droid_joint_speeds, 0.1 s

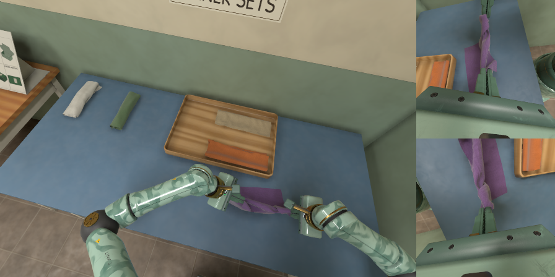R joints 65 28 -59 122 107 -138 34, 445 -89 152, 26 9 -96, 96 6 26, 2. L joints 58 52 -57 117 108 -68 -38, 451 100 147, 10 -72 -69, -93 18 -32, 2. Torso joints 288. Base. Camera 215 200 874, 53 8 -85, 22 -97 5

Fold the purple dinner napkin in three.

[-0.20, -0.01, 0.00, 0.09, 0.03, -0.13, 0.17, 0.96, -0.15, 0.05, -0.05, 0.17, -0.25, 0.06, -0.10, 1.00, 0.000, 0.000, 0.000, 0.00]
